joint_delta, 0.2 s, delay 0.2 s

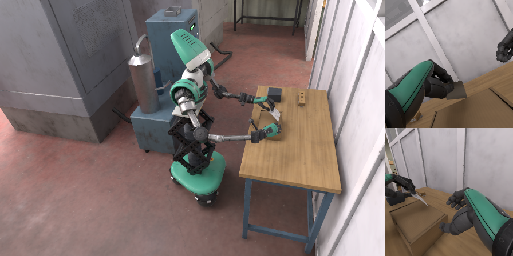R joints 44 42 -30 72 117 -52 -28, 608 -185 168, 2 78 -63, 85 32 42, 50, tips 15 15 125, 21 79 126, 4 79 125, -12 80 122, -28 82 109. L joints 27 13 -41 107 -32 -48 59, 590 -4 187, 73 -20 -65, -67 -2 -74, 0, tips 15 -43 123, 20 -53 125, 4 -59 124, -13 -59 121, -27 -54 109. Torso joints 300. Base. Camera 610 -1593 1302, -29 72 -63, 95 30 -9

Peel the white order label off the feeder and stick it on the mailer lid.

R500500500500500500500501t501500500i500500500m500499500r500500500l500500500 L436505497509437535536500t502495498i500507497m500502499r500500500l500500500 B500500500
